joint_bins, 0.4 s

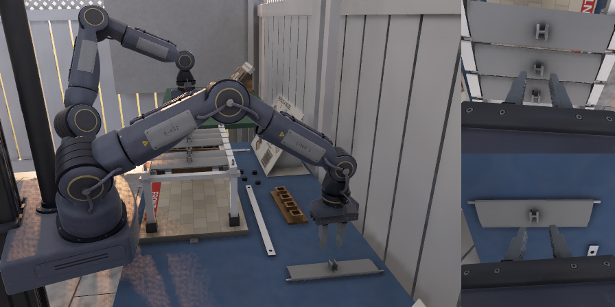R joints 2 65 -29 54 8 58 84, 622 -342 868, 0 0 -100, -98 21 0, 34. L joints 25 19 26 100 -31 66 -93, 440 284 1062, 0 0 -100, -96 30 0, 34. Torso joints 577. Base. Camera 74 -986 1428, 36 86 -35, 92 -39 -2

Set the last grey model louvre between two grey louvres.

133 136 127 117 131 132 137 78 128 128 128 128 128 128 128 78 128 128 128 128
